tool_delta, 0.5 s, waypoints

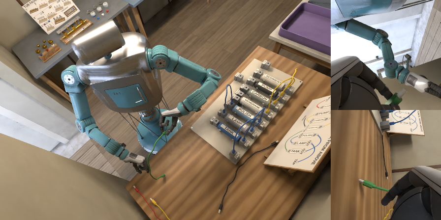R -338 1062 196, 16 77 -61, 98 -21 -1, 17, tips 15 24 124, 15 70 125, 6 43 74. L -172 837 335, -38 53 -75, 89 0 -45, 3, tips 16 -33 124, 16 -58 125, 6 -45 63. Base. Camera 1147, -18 87 47, 98 20 0

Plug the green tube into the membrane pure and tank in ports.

R529566508498497505501t501499500i500499500m500500500 L500500500500500500497t502484495i502515494
